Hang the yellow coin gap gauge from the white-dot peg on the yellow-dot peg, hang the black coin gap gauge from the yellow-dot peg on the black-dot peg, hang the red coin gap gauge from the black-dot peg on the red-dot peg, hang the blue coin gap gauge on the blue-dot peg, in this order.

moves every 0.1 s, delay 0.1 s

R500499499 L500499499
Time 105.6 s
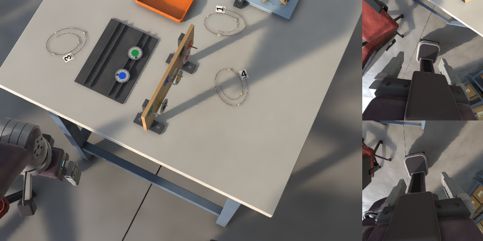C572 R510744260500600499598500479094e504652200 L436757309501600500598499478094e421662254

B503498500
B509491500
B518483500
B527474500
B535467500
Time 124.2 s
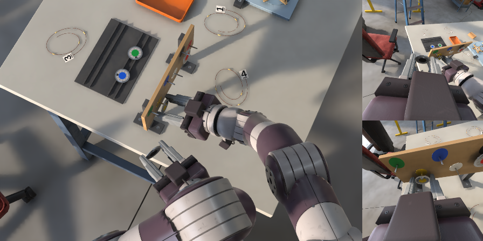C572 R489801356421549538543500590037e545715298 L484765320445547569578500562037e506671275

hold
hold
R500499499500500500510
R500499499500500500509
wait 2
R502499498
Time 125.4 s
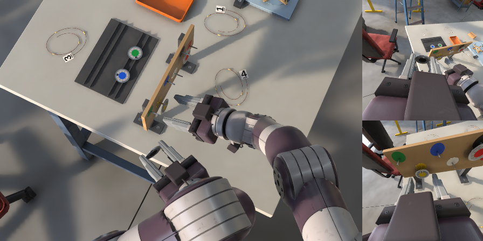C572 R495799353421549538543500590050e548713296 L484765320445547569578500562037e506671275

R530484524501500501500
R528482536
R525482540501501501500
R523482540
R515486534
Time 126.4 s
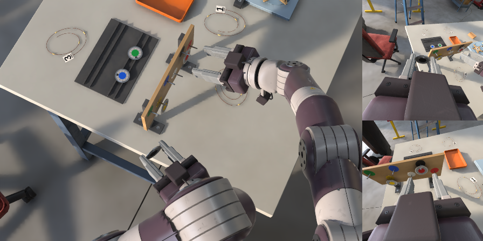C572 R510789379421547539544500590050e559714306 L484765320445547569578500562037e506671275

hold
R499499499
hold
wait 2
R496500501
R492501503
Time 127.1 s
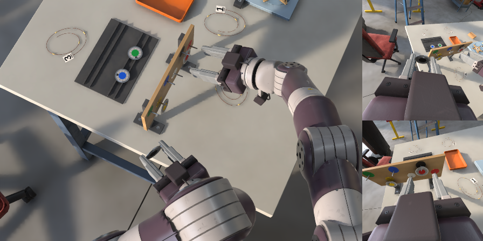C572 R509789379421547540545499589050e558715306 L484765320445547569578500562037e506671275

R487502505
R486502506500501501500
R488501505
R492501503
hold
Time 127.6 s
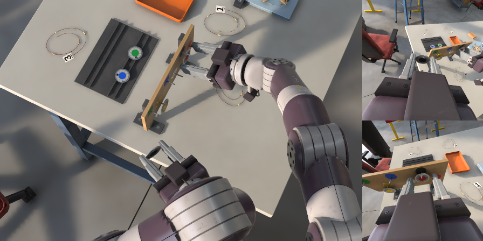C572 R503790383421546540545500589050e555718307 L484765320445547569578500562037e506671275

R498499500
hold
hold
hold
R500499499500500500476
hold
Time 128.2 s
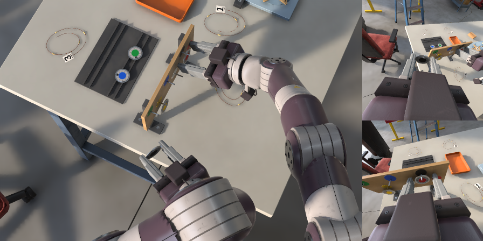C572 R502790383421546540546500589050e554719307 L484765320445547569578500562037e506671275

hold
hold
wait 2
R502498497
R505498496
R508497495 L502501503
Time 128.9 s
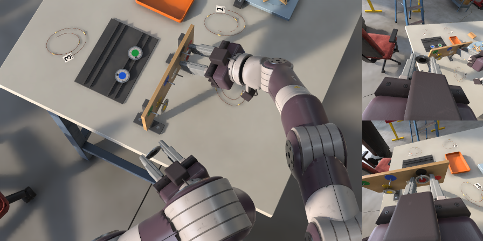C572 R503790383421546540546500589037e554718307 L484765320445547569578500562037e506671275

R509497494 L504503509501498500500
R514496493 L508506518501496500500
R520497493 L513509527501494499500
R529497499 L517513536500492499500
R537500506500499500500 L520516542501491499500
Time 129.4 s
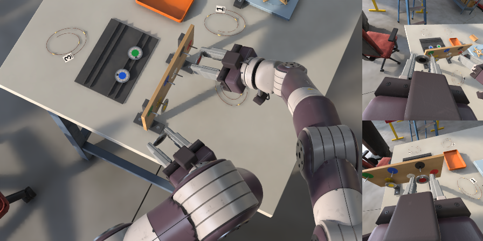C572 R510789380421546541546500589037e558715306 L488769330440547565573500568037e509674281

R543501513 L521517546501491500500
R545502518 L521517547501490500500
R547502520 L521517547501490499500
R547503520 L521517546502491499500
R546502520 L521517546502491499500
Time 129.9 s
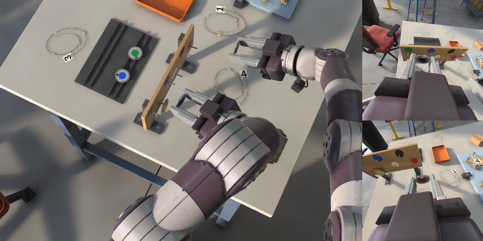C572 R534790388421546540545500589037e571721309 L499778354429547552559499581037e516689299

R543502519 L521517546501491499500
R538502517 L520516543501491499500
R530502514 L516514538501492499500
R520500509 L506511530501495499500
R512499504501501499500 L496508522501497500500
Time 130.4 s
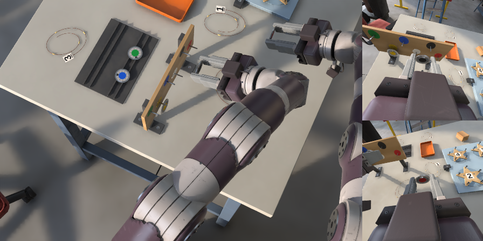C572 R554792397421547539545500589037e582737312 L510786376421547540544498590037e521712313

L491504513
L491501506
L494500501
L497500500
hold
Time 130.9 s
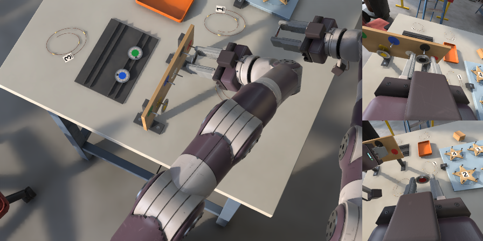C572 R556791398421547540545499589037e584742312 L507788381421547539543498590037e519719317

R499499498
hold
hold
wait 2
R498498497
hold
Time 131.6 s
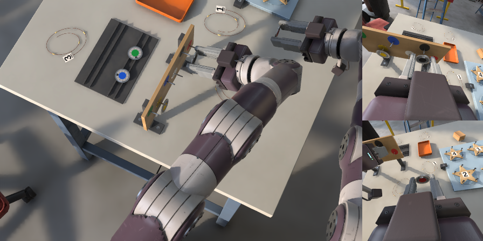C572 R556792398421547540545499589037e584742312 L507788381421547539543498590037e519719317

hold
hold
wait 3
L498499499
L497499500
L496499500
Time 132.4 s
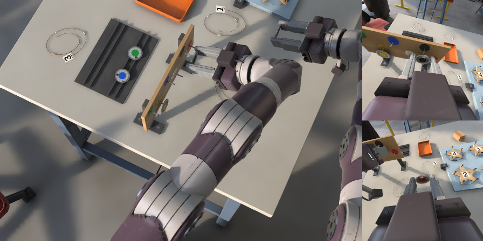C572 R556791398421547540545499589037e584741312 L507788381421547539543498590037e519719317

L496499500
L496499500
L497499500
L497500500
L496500501
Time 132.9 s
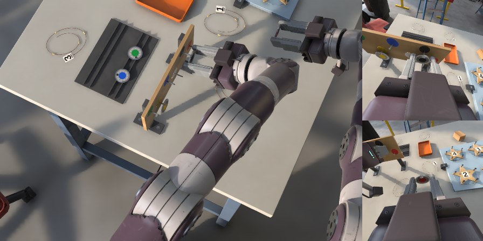C572 R556791398421547540545499589037e584741312 L505788382421547539543497590037e518719317

L495500501
L495500501
L495500501
L494500501
hold
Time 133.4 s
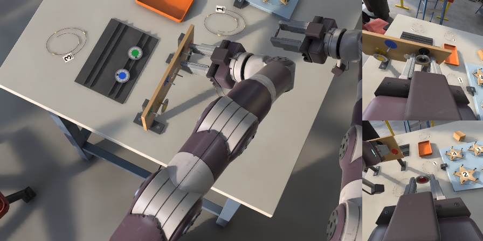C572 R556791398421547540545499589037e584741312 L504789383421547539543497590037e517719318

L497499499
hold
L499499499
hold
L499499499500500500510
L499499499500500499509
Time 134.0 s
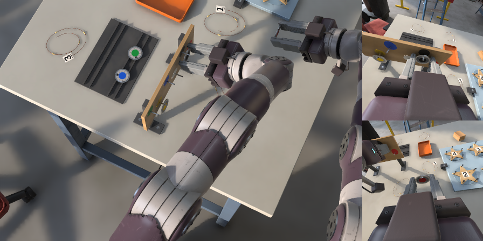C572 R556791398421547540545499589037e584741312 L503789383421547539543498590037e517719318

hold
hold
L501499498
L506498496
L512496492500500500503
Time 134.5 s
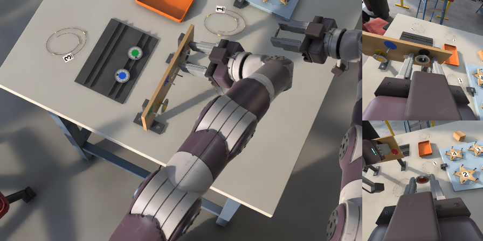C572 R556791398421547540545499589037e584741312 L503789383421547539543497590046e517718318

L519495489
L521491489502501500500
L519487491505502499500
L514484494508505498500
L509483498512507496500
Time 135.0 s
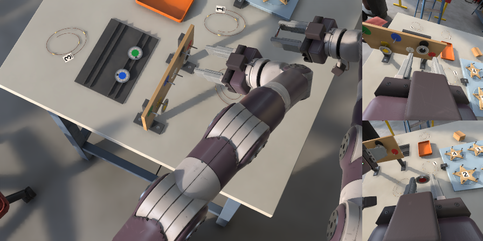C572 R556791398421547540545499589037e584741312 L513785379422546543545493589049e521717314

R498498498500500500500 L506483500515509494500
L504483500516509493500
L504483500516509493500
L504483500515509492500
L504482500514509491500
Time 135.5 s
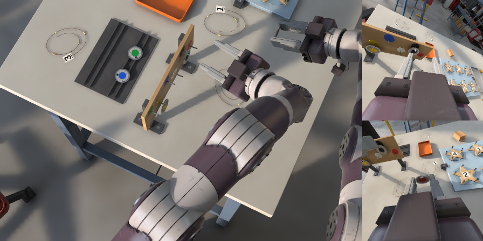C572 R556791398421547540545500589037e584741312 L516776379436539566555465575049e521705308

L503481500514508490500
L502480500514508490500
L500480500513508489500
L498479500513508488500
L495479500512507487500
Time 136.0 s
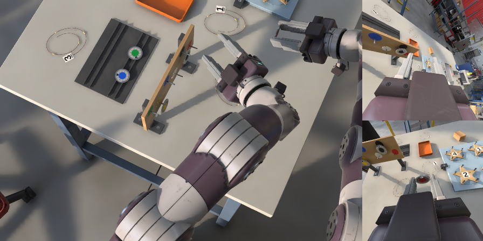C572 R556791398421547540545500589037e584741312 L517767379454531583556438555049e516694303

L492480500511506485503
L489481501510506484500
L485482501510505484500
L481485502508504484500
L478488502507503483500
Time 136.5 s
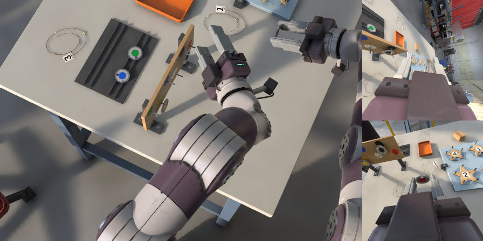C572 R556791398421547540545500589037e584741312 L512757380471525592540416535052e507685299

R499499498 L476490502505502482500
L474493503503502481500
L472496503501501480500
L471499503500499481500
L471501503498498481500
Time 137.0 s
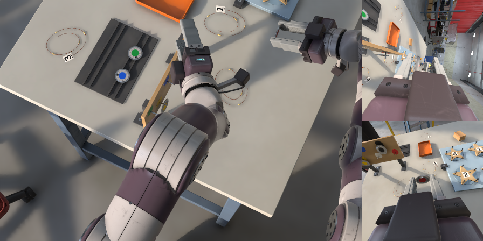C572 R556791398421547540545499589037e584741312 L499754382483527595511405529052e494679298

L471504503495498482500
L472506502493498482500
L474508502491497483500
L477510501489496485500
L480511501487496486500
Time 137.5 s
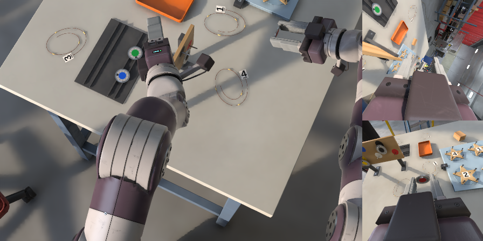C572 R555791398421547540545499589037e584741312 L486757384490542590479410539052e482675297

L483512500486497487500
L484512499484497489500
L486513498483497490500
L488512499483498491500
L489513498483498491500
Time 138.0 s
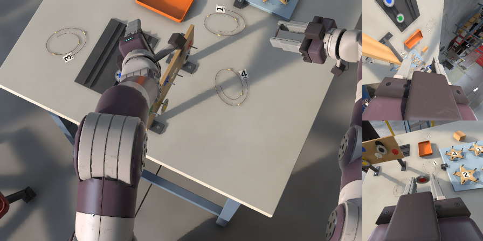C572 R555791398421547540545499589037e584741312 L478764385497567575459431560052e475672298

R498499498 L489514498484497492500
R494500497 L489513498485497494500
R490500496 L490514498486497495500
R483502494 L491517498485497495500
R476503491499499500500 L489520498485496496500
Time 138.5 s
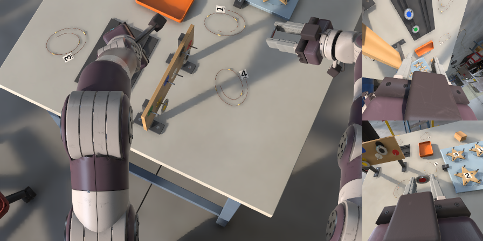C572 R553792398421547541546499589037e582739312 L473772385503585553449455574052e470672306

R466505488 L487522497484495497500
R456506485499500500500e476485497 L487524497483494498500e495512513
R450507483499500499500 L487527498482493499500
R448508484499500499500 L488529498482493500503
R452508486 L490530498483492501500
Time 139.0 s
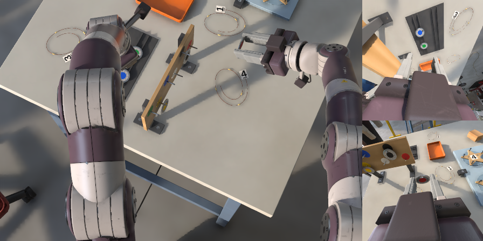C572 R532795391422548540546500589037e572730311 L466785384503597525440482578052e467680318

R458507487499500500500 L492530498484492501500
R467505492 L494528498486493502500
R474503498 L495525498490495502500
R482502501 L497527498495497501500
R489501502 L499532499499498500500
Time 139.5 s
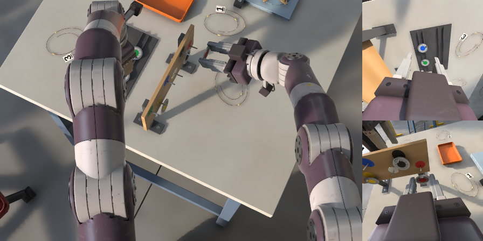C572 R512799389422549539546501589037e560729311 L462802384499600500431500572055e465701330

R495500501 L500529499
R498499500 L501521499
R499498499 L501510499
hold
hold
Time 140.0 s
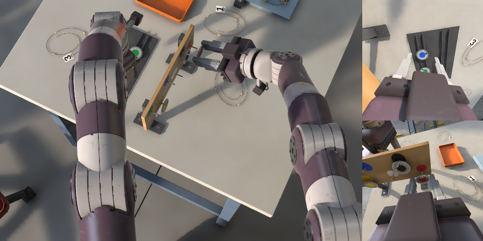C572 R510800390422549539546501589037e559730311 L462811384500600500430500572055e465708333

hold
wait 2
R502499499
R503499499 L501498499
L502498499
hold
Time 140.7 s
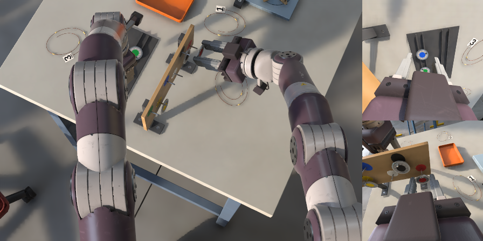C572 R511800390422549539546501589037e559730311 L462811384500600500430500572055e465707333

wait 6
R500499499
R499499500
R498499500
R498499500
R498499500
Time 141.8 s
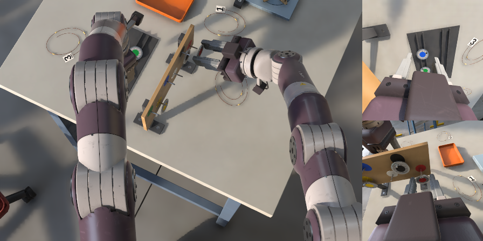C572 R510800390422549539546501589037e558731311 L463811384500600500430500572055e465707333

R498499500
R498499500
R498500500
R497500500
R496500500
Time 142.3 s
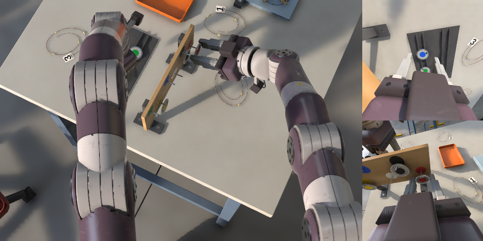C572 R509800391422549539546501589037e558732312 L463811384500600500430500572055e465707333

R496499501
hold
R499499499
hold
hold
